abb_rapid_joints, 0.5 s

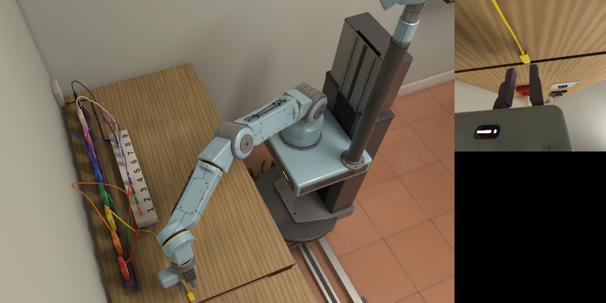R joints -22 66 26 47 -25 71 -82, 653 421 50, -4 35 -94, -100 -10 1, 24. Torso joints 456. Base. Camera 727 872 1303, -23 -55 -80, -93 38 0
MoveAbsJ [-21.7,65.8,25.5,47.1,-25.0,71.2,-82.2], vmax, fine, tool0;
g_MoveTo 23.8;
Set_torso [456.3];
Set_base [0.0,0.0,0.0];

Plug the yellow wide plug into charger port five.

MoveAbsJ [-23.1,68.9,25.3,45.2,-25.0,69.7,-81.8], vmax, fine, tool0;
Set_base [0.0,0.1,0.0];
